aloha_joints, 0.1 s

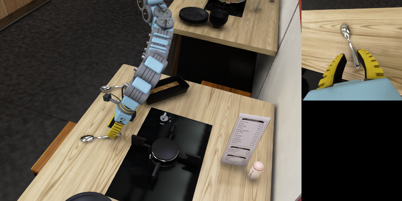R joints -51 26 20 8 -18 -34 -105, 815 136 42, 26 -39 -88, -91 -40 -9, 35. Torso joints 33. Base. Camera 1447 508 897, -69 -23 -68, -36 93 5
[-0.890, 0.448, 0.348, 0.144, -0.319, -0.594, -1.835, 0.38, 0.033, 0.000, 0.000, 0.000]

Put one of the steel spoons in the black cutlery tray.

[-0.945, 0.468, 0.370, 0.108, -0.382, -0.566, -1.946, 0.37, 0.032, 0.000, 0.000, 0.000]
